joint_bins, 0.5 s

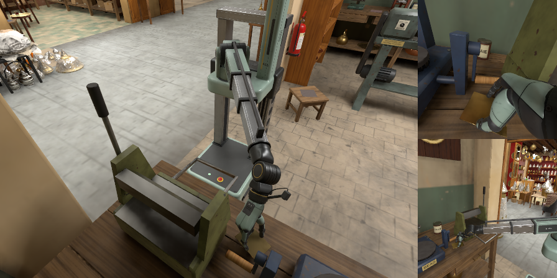R joints -37 81 155 203 -29 -47 79, 784 497 46, 14 35 -93, 93 -36 0, 36, tips 16 13 124, 16 83 126, 6 45 62, -11 43 55. Torso joints 654. Camera 1136 544 781, -63 -41 -66, -54 84 0

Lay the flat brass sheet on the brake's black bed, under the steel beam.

130 150 108 107 137 110 113 55 128 128 128 128 128 128 128 128 128 128 128 128 128
